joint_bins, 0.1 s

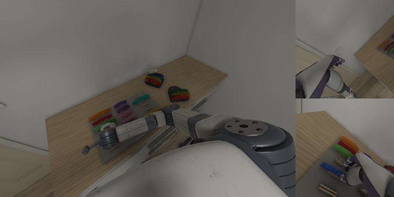R joints 43 11 -85 106 7 -91 79, 415 81 67, 0 0 -100, 99 15 0, 15, tips 15 36 124, 21 66 125, 4 66 125, -10 41 67, -21 38 63. L joints -51 79 97 111 93 -99 10, 357 513 489, 0 0 -100, -100 0 0, 96, tips 15 12 123, 21 -106 124, 4 -106 125, -13 -107 122, -28 -104 102. Torso joints 832. Base. Head -26 50. Camera 119 -34 688, 57 -28 -77, -44 -90 0

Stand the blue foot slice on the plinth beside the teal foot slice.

128 128 128 128 128 128 128 37 128 128 128 128 128 128 128 128 128 128 128 128 128 128 128 128 128 128 128 128 128 128 255 128 128 128 128 128 128 128 128 128 128 128 128 128 128 128 128 128 128 128 128 128
